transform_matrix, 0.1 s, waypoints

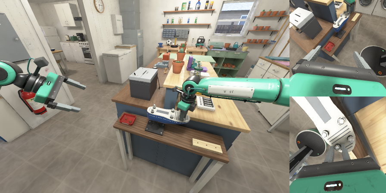R 592 -160 190, 0 0 -100, 78 -62 0, 25. L 470 324 373, 41 -64 -65, -91 -26 -32, 110. Base. Camera 143 11 618, 83 9 -55, 11 -99 0
right matrix: 0.624 0.781 0.002 0.592 0.781 -0.624 -0.002 -0.160 0.000 0.003 -1.000 0.190; gripper: 0.025
left matrix: -0.031 -0.911 0.411 0.470 -0.721 -0.264 -0.641 0.324 0.692 -0.316 -0.649 0.373; gripper: 0.110
base: 0.000 0.000 0.000

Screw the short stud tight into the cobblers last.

right matrix: -0.234 0.972 0.002 0.592 0.972 0.234 -0.001 -0.160 -0.001 0.002 -1.000 0.190
left matrix: -0.032 -0.911 0.412 0.470 -0.721 -0.264 -0.640 0.324 0.692 -0.317 -0.649 0.373
base: 0.000 0.001 0.000
